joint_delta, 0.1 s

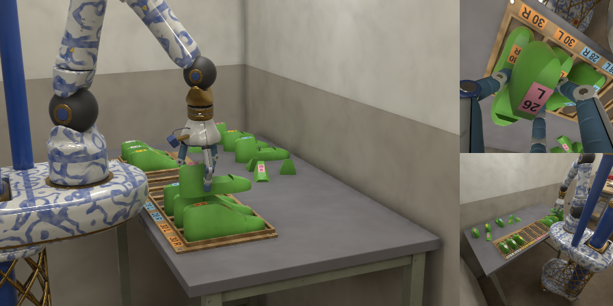R joints 36 8 6 136 4 38 -122, 323 -135 987, 0 7 -100, 1 100 7, 40, tips 0 -44 148, 16 12 146, -14 14 146. Torso joints 590. Base. Camera -112 -1513 1456, 33 90 -27, 94 -35 -2

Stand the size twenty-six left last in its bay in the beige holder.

R499498500501499500502485t500525494i494484494m507483494 B500535500
